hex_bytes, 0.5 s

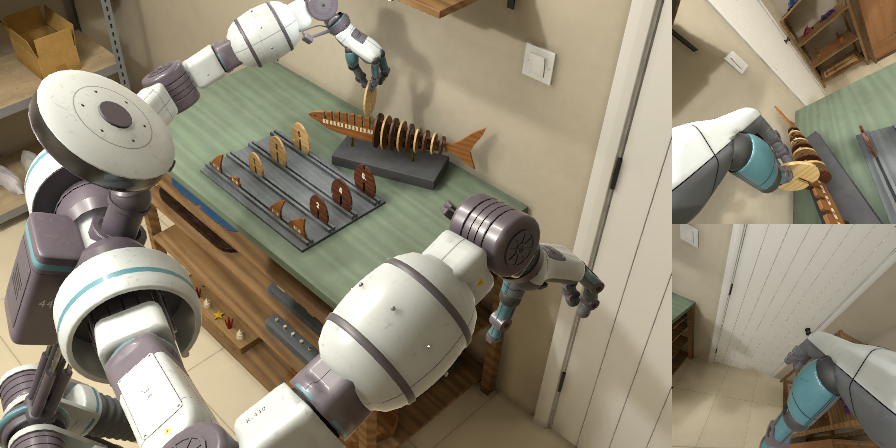R 270 845 762, 0 100 0, 91 0 41, 119, tips 21 -14 152, 30 130 154, 6 130 155. L 59 1086 1844, 13 98 14, -90 6 42, 1, tips 21 -47 153, 30 -68 154, 6 -69 154. Base. Camera 1360, -2 65 76, 100 3 0

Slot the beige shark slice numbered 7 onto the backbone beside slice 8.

8008008008008008000008008008008008008008008008007E77FD87D80880782AFFF8008008008008008008048107FA800800800
